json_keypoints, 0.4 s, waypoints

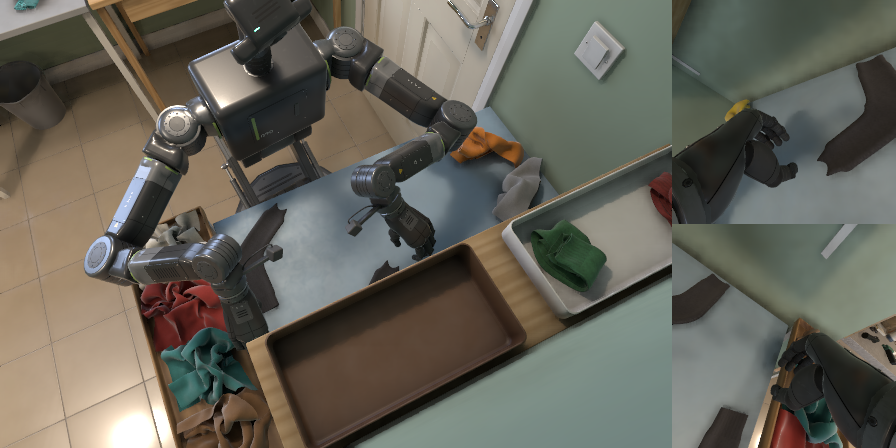R 527 -280 125, -1 0 -100, 98 -17 -1, 30, tips 15 24 124, 21 69 125, 4 70 125, -12 70 121, -28 72 109. L 540 98 102, 7 3 -100, -92 -39 -8, 36, tips 15 -21 124, 21 -72 125, 4 -72 125, -13 -73 122, -27 -75 109. Base. Camera 756 -200 1043, -35 18 -92, 52 85 -3
{"right": {"points": [527.7, -279.7, 244.9, 502.2, -275.4, 125.0, 551.7, -284.2, 124.7], "thumb": [15.1, 24.0, 124.0], "index": [20.7, 68.8, 125.1], "middle": [4.2, 69.6, 125.4], "ring": [-12.4, 70.2, 121.3], "little": [-27.7, 72.1, 109.0]}, "left": {"points": [531.9, 94.5, 222.1, 514.7, 87.2, 100.3, 566.0, 109.3, 104.6], "thumb": [14.5, -21.1, 124.3], "index": [21.0, -72.2, 125.4], "middle": [3.9, -72.0, 125.0], "ring": [-12.7, -72.5, 122.1], "little": [-27.3, -74.6, 109.2]}, "base": [0.0, 0.0, 0.000]}

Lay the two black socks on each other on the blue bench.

{"right": {"points": [635.6, -163.7, 199.1, 610.3, -161.1, 79.2, 660.1, -165.6, 79.0], "thumb": [15.3, 23.9, 124.0], "index": [20.8, 68.8, 125.1], "middle": [4.2, 69.5, 125.5], "little": [-27.6, 72.3, 109.0]}, "left": {"points": [534.5, 74.8, 193.0, 515.1, 66.4, 71.6, 566.6, 88.6, 74.8], "thumb": [14.7, -20.9, 124.3], "index": [21.0, -72.3, 125.3], "middle": [3.9, -72.1, 125.0], "ring": [-12.7, -72.6, 122.1], "little": [-27.3, -74.7, 109.2]}, "base": [-0.2, -0.1, 0.000]}
